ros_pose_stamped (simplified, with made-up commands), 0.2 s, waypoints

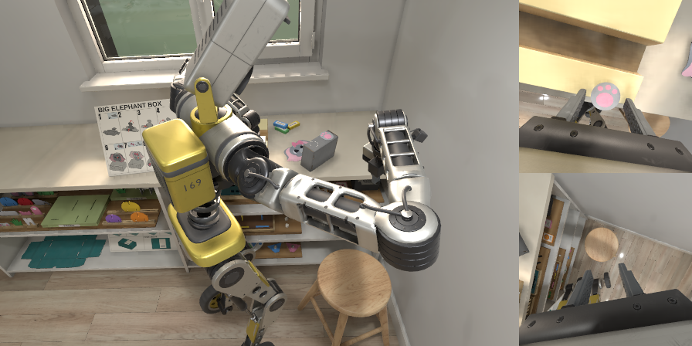R 373 -289 318, 21 0 -98, 0 -100 0, 46. L 281 260 56, 0 0 -100, 84 -55 0, 68. Base. Camera -195 -650 923, 36 65 -67, 85 -52 -5
right_pose: {position: {x: 0.3727, y: -0.2894, z: 0.3177}, orientation: {x: -0.995, y: -0.002, z: -0.104, w: 0.000}}
right_gripper: {position: 0.0464}
left_pose: {position: {x: 0.2808, y: 0.2603, z: 0.0558}, orientation: {x: 0.879, y: 0.477, z: 0.000, w: 0.000}}
left_gripper: {position: 0.0679}
base: {forward: 0.0000, left: 0.0000, turn_left: 0.000}

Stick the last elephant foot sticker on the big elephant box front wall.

right_pose: {position: {x: 0.3726, y: -0.2894, z: 0.3179}, orientation: {x: -0.995, y: -0.001, z: -0.104, w: 0.000}}
left_pose: {position: {x: 0.2810, y: 0.2593, z: 0.0478}, orientation: {x: 0.879, y: 0.476, z: 0.001, w: 0.001}}
